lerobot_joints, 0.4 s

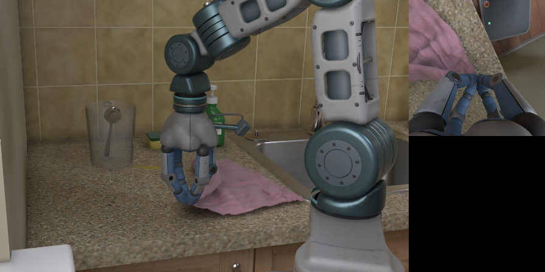R joints 103 -69 2 124 0 54 -67, 266 -333 966, 0 0 -100, 85 53 0, 4, tips 0 -13 158, 10 0 159, 0 10 159, -13 0 159. Torso joints 593. Camera 263 616 1355, -2 -96 -28, -100 2 3
{"j1.pos": 103.4, "j2.pos": -68.7, "j3.pos": 1.9, "j4.pos": 123.8, "j5.pos": 0.3, "j6.pos": 54.2, "j7.pos": -67.1, "grip.pos": 2, "thumb_x.pos": 0.0, "thumb_y.pos": -12.6, "thumb_z.pos": 158.4, "index_x.pos": 9.8, "index_y.pos": 0.0, "index_z.pos": 159.4, "middle_x.pos": 0.0, "middle_y.pos": 10.0, "middle_z.pos": 159.4, "ring_x.pos": -12.6, "ring_y.pos": 0.0, "ring_z.pos": 158.8, "t1.pos": 593.2}

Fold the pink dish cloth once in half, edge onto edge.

{"j1.pos": 102.9, "j2.pos": -69.5, "j3.pos": 2.9, "j4.pos": 125.7, "j5.pos": 0.2, "j6.pos": 51.3, "j7.pos": -67.5, "grip.pos": 0, "thumb_x.pos": 0.0, "thumb_y.pos": -4.6, "thumb_z.pos": 154.4, "index_x.pos": -3.6, "index_y.pos": 0.0, "index_z.pos": 151.5, "middle_x.pos": 0.0, "middle_y.pos": -4.5, "middle_z.pos": 151.8, "ring_x.pos": 1.2, "ring_y.pos": 0.0, "ring_z.pos": 151.8, "t1.pos": 593.2}
